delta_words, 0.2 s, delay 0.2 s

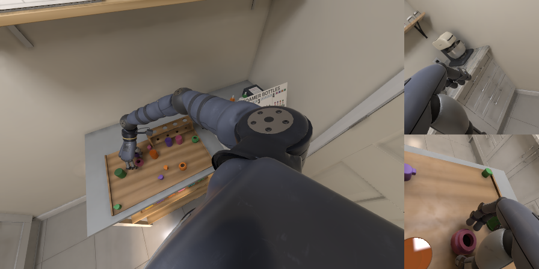R -340 667 294, 1 100 0, -22 0 -98, 49, tips 15 14 125, 23 79 126, 6 78 125, -10 40 66, -21 39 59. L -553 317 -188, -33 94 10, 90 34 -26, 96, tips 15 12 123, 21 -106 124, 4 -106 125, -13 -107 122, -28 -104 102. Base. Head -54 55. Camera 703, 0 82 57, 100 0 0

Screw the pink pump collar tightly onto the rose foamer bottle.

R down 13 tipaway 0 close 27t500508499i500488500m500489500r500500500l500500500 L right 0 B500500500 E500500
